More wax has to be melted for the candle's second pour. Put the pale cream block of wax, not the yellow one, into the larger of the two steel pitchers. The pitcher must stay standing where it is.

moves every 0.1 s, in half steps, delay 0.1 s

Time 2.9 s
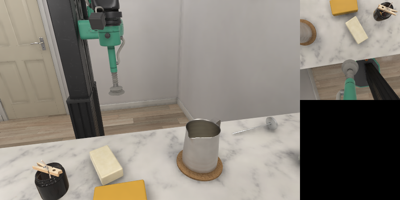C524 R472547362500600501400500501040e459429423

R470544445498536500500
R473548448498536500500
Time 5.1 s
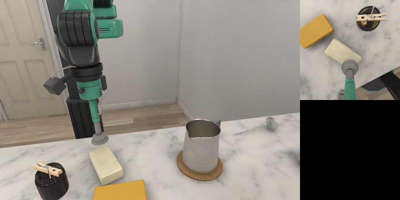C524 R463573347500600500405500531040e455458411

R498538502
R500526502498500500460
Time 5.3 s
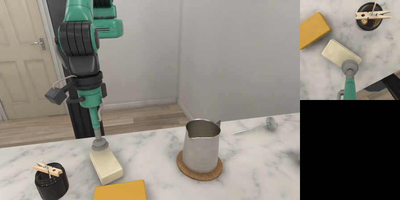C524 R463577347500600501405500531040e455462410

R500518502498500500500
R501514504
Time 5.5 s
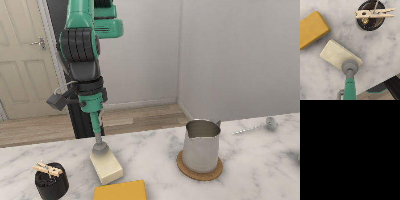C524 R463579347500600500405500531000e455463410

R500508502
hold
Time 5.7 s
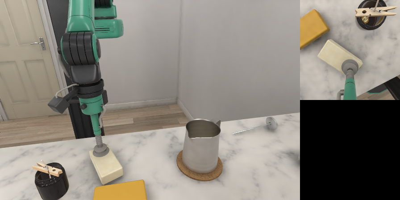C524 R462580347500600500405500531000e455464410

hold
hold
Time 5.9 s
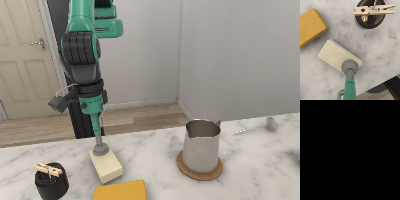C524 R462580348500600500405500531000e455465410

hold
hold
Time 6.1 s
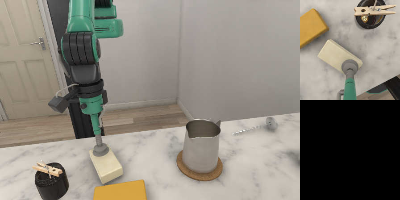C524 R462580347500600500405500531000e455465410

hold
hold
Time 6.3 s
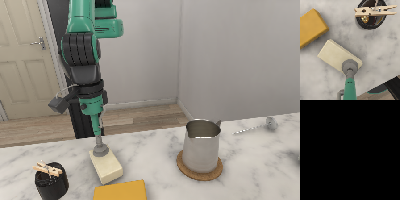C524 R462580347500600500405500531000e455465410

hold
hold
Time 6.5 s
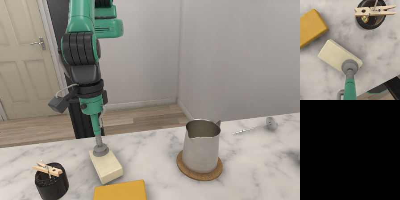C524 R462580347500600500405500531000e455465410

hold
R503502495
R505502493
hold
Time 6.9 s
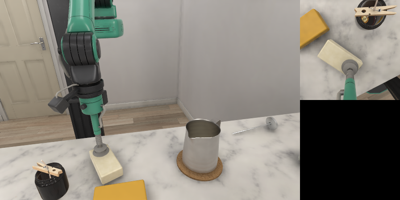C524 R462580347500600500405500531000e455466410

hold
hold
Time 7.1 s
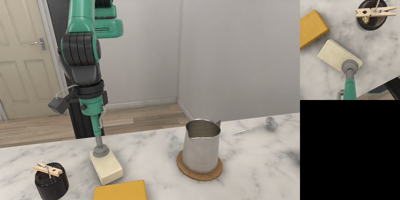C524 R463580347500600500405500531000e455466410

R502486498500498500500
R504470497498494498500
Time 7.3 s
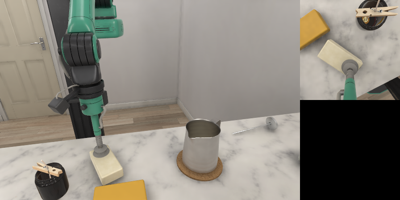C524 R463580347500600500405500531000e455465410

R505458497492484500500
R506456499488474501500
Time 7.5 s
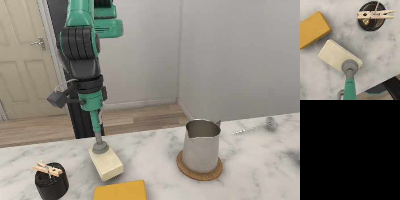C524 R463575347501600497404501526000e455459411

R510456498486468501500
R512460498484466499500
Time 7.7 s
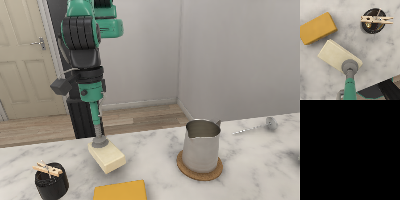C524 R464570347501600492401502515000e455452413

R514464497484466501500
R513464495484466503500
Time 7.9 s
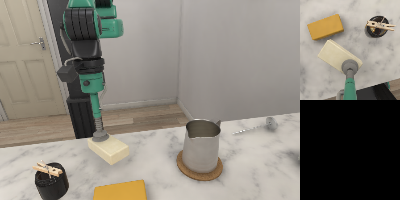C524 R465566347502599486400503502000e455447415

R515464495484466503500
R516464497484466503500
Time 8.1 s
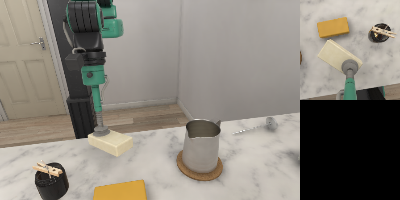C524 R466562347503598480401501489000e456442417

R518466496482466504500
R520468496483466506500
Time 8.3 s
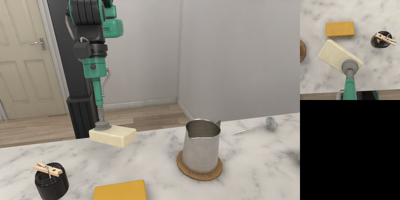C524 R468559347505596474403498477000e456438419

R522468495483466508500
R522470495483466508500
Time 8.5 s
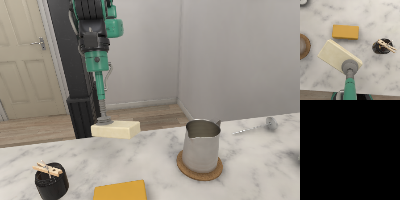C524 R469556346505595470405495468000e456436420

R523470495483468508500
R523470495483468508500
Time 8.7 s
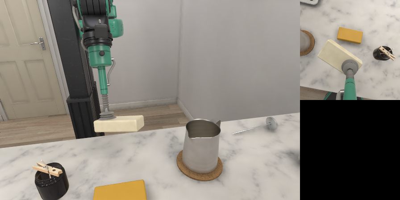C524 R472552346507593464412489454000e457431423

R525472495483468508500
R525474495481468508500
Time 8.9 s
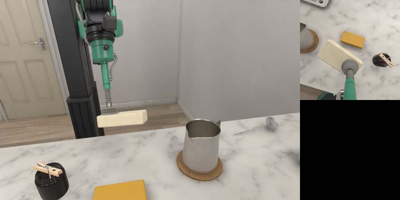C524 R474549346509591459418483445000e458429425

R527474494482468510500
R529472494482468512500
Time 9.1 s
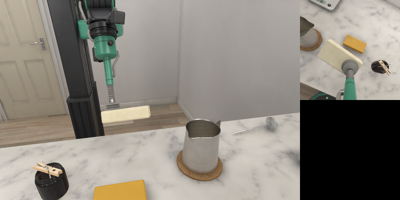C524 R476546346511588453426476437000e458427426

R530476496482468512500
R532476495482468510500
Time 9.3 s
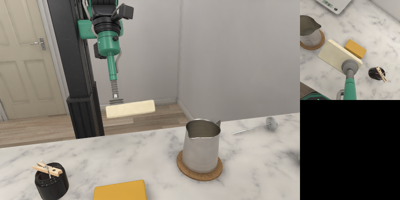C524 R479543346513585449435468431000e459425428

R532478495480470512500
R532478495480470512500
